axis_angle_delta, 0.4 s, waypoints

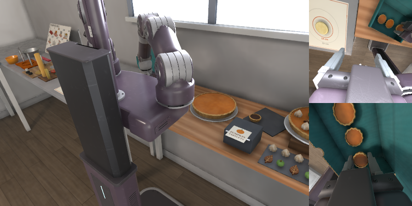R 331 214 53, 1 0 -100, 93 -37 1, 43. L 235 441 282, 0 0 -100, 0 -100 0, 94. Base. Camera -446 -583 675, 61 59 -53, 66 -75 -9

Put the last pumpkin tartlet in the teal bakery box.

right position: 0.0 0.1 -3.8; rotation: 1.00 -0.02 -0.01 0.6; gripper: 6.6
left position: 0.0 0.0 0.0
base: 0.0 0.0 0.0
